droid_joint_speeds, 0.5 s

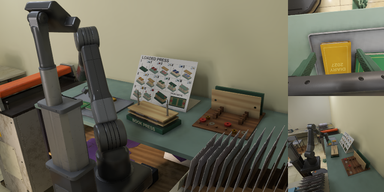R joints -58 39 85 0 55 58, 384 392 47, 0 0 -100, 0 100 0, 90. Torso joints 422. Base. Camera -685 -765 760, 73 56 -39, 59 -81 -7

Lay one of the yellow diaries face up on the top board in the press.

[0.00, 0.08, 0.02, 0.00, -0.09, 0.01, 0.18, 0.000, 0.000, 0.000, 0.000]
